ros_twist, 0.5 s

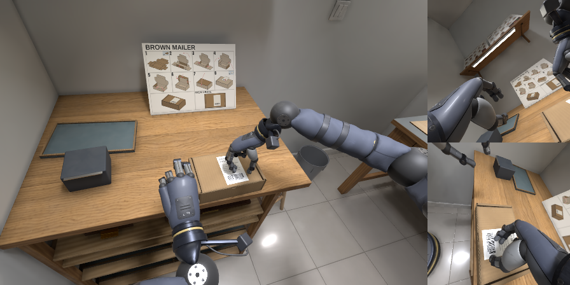R 582 -46 924, -23 -9 -97, 55 81 -21, 32, tips 15 23 125, 24 70 125, 7 71 126, -10 40 66, -21 39 60. L 529 159 1013, 85 1 -53, -53 -1 -85, 34, tips 15 -22 124, 24 -71 126, 6 -71 126, -10 -40 66, -21 -39 60. Base. Camera 229 212 1437, 66 -28 -70, -28 -95 11

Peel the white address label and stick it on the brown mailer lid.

right_twist: {linear: {x: -0.045, y: -0.001, z: -0.032}, angular: {x: 0.00, y: 0.00, z: 0.00}}
right_gripper: {position: 0.032}
right_thumb: {thumb_x: 0.000, thumb_y: 0.000, thumb_z: 0.000}
right_index: {index_x: 0.000, index_y: 0.000, index_z: 0.000}
right_middle: {middle_x: -0.002, middle_y: -0.002, middle_z: 0.000}
right_ring: {ring_x: 0.000, ring_y: 0.000, ring_z: 0.000}
right_little: {little_x: 0.000, little_y: 0.000, little_z: 0.000}
left_twist: {linear: {x: 0.000, y: 0.000, z: 0.000}, angular: {x: 0.00, y: 0.00, z: 0.00}}
left_gripper: {position: 0.033}
left_thumb: {thumb_x: 0.000, thumb_y: 0.000, thumb_z: 0.000}
left_index: {index_x: 0.000, index_y: 0.000, index_z: 0.000}
left_middle: {middle_x: 0.000, middle_y: 0.000, middle_z: 0.000}
left_ring: {ring_x: 0.000, ring_y: 0.000, ring_z: 0.000}
left_little: {little_x: 0.000, little_y: 0.000, little_z: 0.000}
cmd_vel: {linear: {x: 0.000, y: 0.000}, angular: {z: 0.000}}
